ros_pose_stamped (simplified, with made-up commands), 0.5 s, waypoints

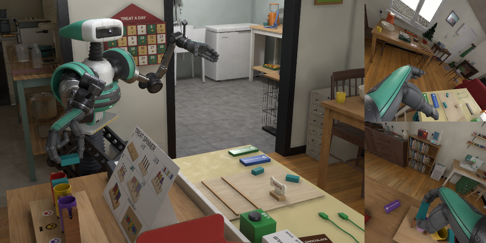R 379 -794 1121, 25 -24 -94, -71 -70 -1, 45, tips 16 17 124, 24 77 125, 6 76 125, -10 43 56, -22 42 51. L 476 311 1223, 55 -74 -38, -77 -63 12, 96, tips 15 12 123, 21 -106 124, 4 -106 125, -13 -107 122, -28 -104 102. Base. Camera 1034 -1721 1592, -31 90 -32, 95 32 -1
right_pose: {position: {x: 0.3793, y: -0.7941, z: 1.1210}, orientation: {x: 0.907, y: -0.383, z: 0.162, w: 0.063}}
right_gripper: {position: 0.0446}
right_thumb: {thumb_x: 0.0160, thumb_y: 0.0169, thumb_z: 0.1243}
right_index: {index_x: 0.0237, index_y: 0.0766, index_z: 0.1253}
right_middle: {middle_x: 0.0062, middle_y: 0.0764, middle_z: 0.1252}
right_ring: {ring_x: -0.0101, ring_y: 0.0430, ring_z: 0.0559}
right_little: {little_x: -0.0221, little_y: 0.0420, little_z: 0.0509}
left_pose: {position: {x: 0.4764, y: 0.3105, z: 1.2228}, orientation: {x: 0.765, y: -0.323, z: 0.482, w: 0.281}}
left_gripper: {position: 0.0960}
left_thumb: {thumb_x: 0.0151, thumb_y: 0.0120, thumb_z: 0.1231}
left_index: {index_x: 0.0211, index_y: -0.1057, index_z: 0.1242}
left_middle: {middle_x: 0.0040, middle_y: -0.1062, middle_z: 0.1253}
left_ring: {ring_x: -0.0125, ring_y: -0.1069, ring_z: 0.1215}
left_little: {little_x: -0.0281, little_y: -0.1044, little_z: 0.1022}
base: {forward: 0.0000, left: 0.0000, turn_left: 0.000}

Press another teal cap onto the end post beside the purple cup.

right_pose: {position: {x: 0.3778, y: -0.8115, z: 1.0315}, orientation: {x: 0.907, y: -0.382, z: 0.164, w: 0.064}}
right_gripper: {position: 0.0297}
right_thumb: {thumb_x: 0.0190, thumb_y: 0.0509, thumb_z: 0.1143}
right_index: {index_x: 0.0222, index_y: 0.0590, index_z: 0.1214}
right_middle: {middle_x: 0.0056, middle_y: 0.0603, middle_z: 0.1201}
right_ring: {ring_x: -0.0102, ring_y: 0.0433, ring_z: 0.0558}
right_little: {little_x: -0.0216, little_y: 0.0418, little_z: 0.0511}
left_pose: {position: {x: 0.4761, y: 0.3100, z: 1.2238}, orientation: {x: 0.763, y: -0.325, z: 0.482, w: 0.283}}
base: {forward: 0.0005, left: -0.0003, turn_left: -0.001}
